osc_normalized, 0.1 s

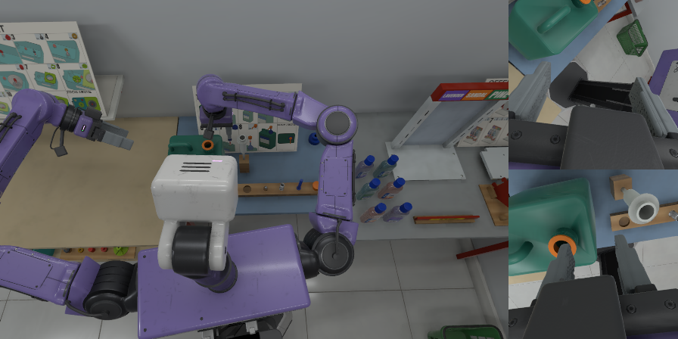R 510 -35 301, 1 0 -100, -15 -99 0, 49. L 469 231 410, -14 -73 -67, -75 -36 55, 94. Base. Camera -22 -57 1096, 43 -8 -90, -18 -98 0

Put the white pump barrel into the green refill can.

[0.007, -0.094, -0.009, 0.000, 0.000, 0.000, -0.05, 0.000, 0.000, 0.000, 0.000, 0.000, 0.000, -1.00, 0.000, 0.000, 0.000]
